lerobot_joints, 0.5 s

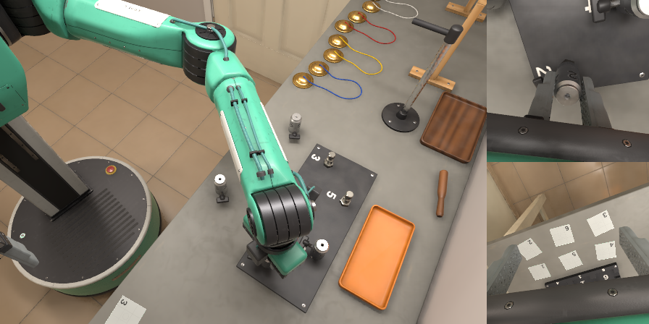R joints 107 28 -87 98 -73 99 -108, 551 -76 240, 0 0 -100, 0 100 0, 110. L joints 83 29 -77 61 80 -96 -69, 759 258 61, -1 0 -100, 99 -17 0, 27. Torso joints 579. Camera 845 105 694, -36 36 -86, 72 70 -1
{"right_j1.pos": 107.2, "right_j2.pos": 27.7, "right_j3.pos": -86.5, "right_j4.pos": 98.4, "right_j5.pos": -73.2, "right_j6.pos": 98.9, "right_j7.pos": -107.6, "right_grip.pos": 100, "left_j1.pos": 83.1, "left_j2.pos": 29.1, "left_j3.pos": -76.8, "left_j4.pos": 60.6, "left_j5.pos": 80.0, "left_j6.pos": -95.5, "left_j7.pos": -69.5, "left_grip.pos": 25, "t1.pos": 578.8}

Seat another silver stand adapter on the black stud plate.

{"right_j1.pos": 107.2, "right_j2.pos": 27.7, "right_j3.pos": -86.6, "right_j4.pos": 98.2, "right_j5.pos": -73.3, "right_j6.pos": 98.9, "right_j7.pos": -107.8, "right_grip.pos": 100, "left_j1.pos": 82.7, "left_j2.pos": 29.0, "left_j3.pos": -76.8, "left_j4.pos": 60.4, "left_j5.pos": 79.8, "left_j6.pos": -95.0, "left_j7.pos": -69.7, "left_grip.pos": 40, "t1.pos": 578.6}
